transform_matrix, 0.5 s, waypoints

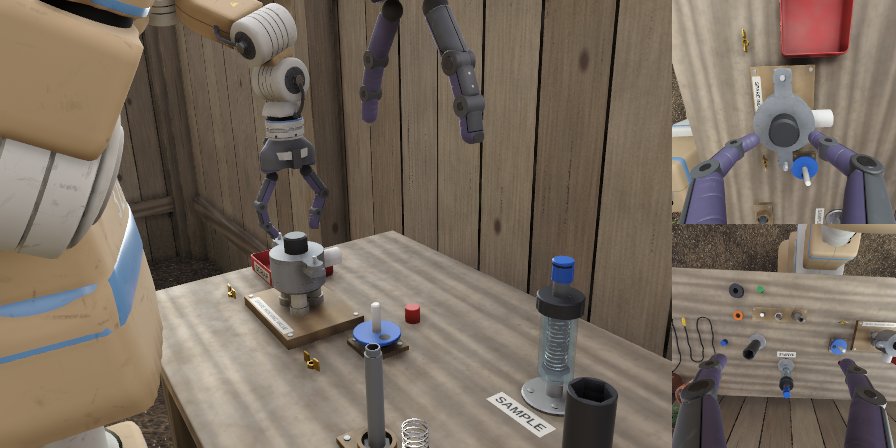R 343 -177 1216, 0 0 -100, 0 100 0, 126, tips 0 -74 146, 0 74 147. L 403 242 985, 0 0 -100, 100 1 0, 56, tips 0 36 146, 0 -36 147. Base. Camera 37 -594 1296, 44 83 -33, 87 -49 -6
right matrix: -1.000 -0.001 -0.002 0.343 -0.001 1.000 -0.002 -0.177 0.002 -0.002 -1.000 1.216; gripper: 0.126; thumb: 0.000 -0.074 0.146; index: 0.000 0.074 0.147
left matrix: -0.007 1.000 0.003 0.403 1.000 0.007 -0.004 0.242 -0.004 0.003 -1.000 0.985; gripper: 0.056; thumb: 0.000 0.036 0.146; index: 0.000 -0.036 0.147
base: 0.000 0.000 0.000

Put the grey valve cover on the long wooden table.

right matrix: -1.000 -0.001 -0.002 0.344 -0.001 1.000 -0.002 -0.177 0.002 -0.002 -1.000 1.216
left matrix: 0.002 1.000 0.002 0.403 1.000 -0.002 -0.004 0.241 -0.004 0.002 -1.000 0.961; gripper: 0.039; thumb: 0.000 0.027 0.146; index: 0.000 -0.027 0.147
